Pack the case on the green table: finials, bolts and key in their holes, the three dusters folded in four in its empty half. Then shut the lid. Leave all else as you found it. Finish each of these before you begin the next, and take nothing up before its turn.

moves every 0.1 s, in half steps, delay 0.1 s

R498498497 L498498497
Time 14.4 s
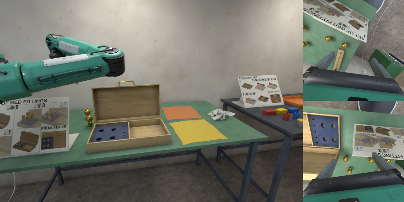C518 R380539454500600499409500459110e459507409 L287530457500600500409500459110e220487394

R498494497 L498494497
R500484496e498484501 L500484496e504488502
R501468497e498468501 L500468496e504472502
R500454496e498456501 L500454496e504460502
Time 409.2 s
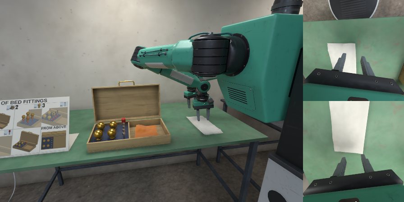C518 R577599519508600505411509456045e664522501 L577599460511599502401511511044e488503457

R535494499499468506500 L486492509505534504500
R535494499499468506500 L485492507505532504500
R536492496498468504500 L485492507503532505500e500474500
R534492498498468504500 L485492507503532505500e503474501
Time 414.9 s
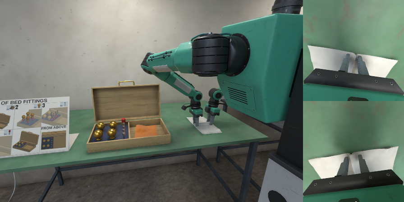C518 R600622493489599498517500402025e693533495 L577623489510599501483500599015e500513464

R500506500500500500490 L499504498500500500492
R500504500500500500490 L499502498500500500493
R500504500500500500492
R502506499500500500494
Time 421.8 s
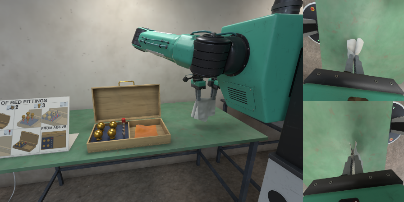C518 R599575489490600498517500401008e697508499 L576575485510599501483500599005e490483456

hold
hold
B499501502
B492508511
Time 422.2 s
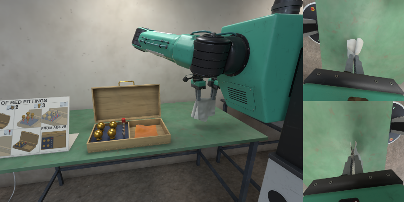C518 R599575489490599498517500401008e697508499 L576575485510599501483501599005e490483456

B480519524
L494496490502500499500 B469530536
R489492486502500499500 B464535543
B465534544
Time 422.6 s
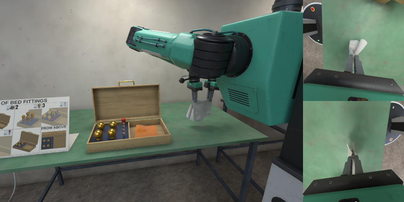C518 R585575477490599497525500403008e677508493 L561576471510600502476501597005e474483430

R503500501 B471528536
B482518522
hold
hold
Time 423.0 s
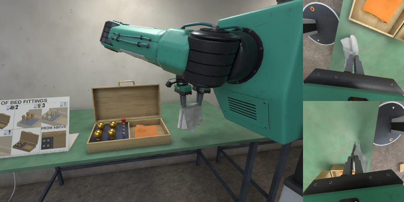C518 R567575460491600497533500406008e663508487 L544575452510599504467500595005e466483412

hold
hold
hold
hold
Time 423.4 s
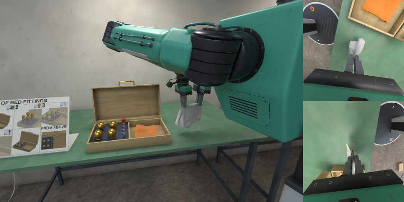C518 R568575462490599496533500406008e663508488 L546576454510599503467500595005e465483412

hold
hold
hold
hold
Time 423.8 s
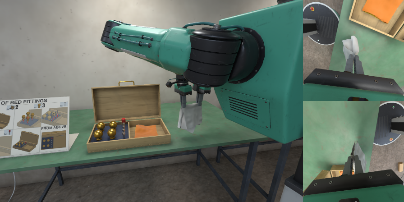C518 R568575462490599497533500406008e663508488 L545575454510599503467500595005e465483412

hold
hold
hold
hold
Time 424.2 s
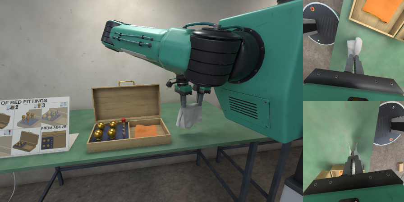C518 R568575462490599497533500406008e663508488 L545575454510599503467500595005e465483412

hold
hold
hold
hold
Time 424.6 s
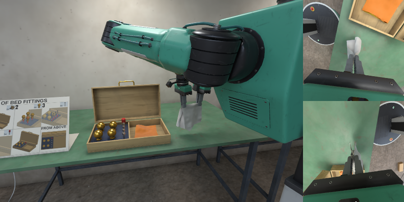C518 R568575462490599497533500406008e663508488 L545575454510599503467500595005e465483412

hold
hold
hold
hold
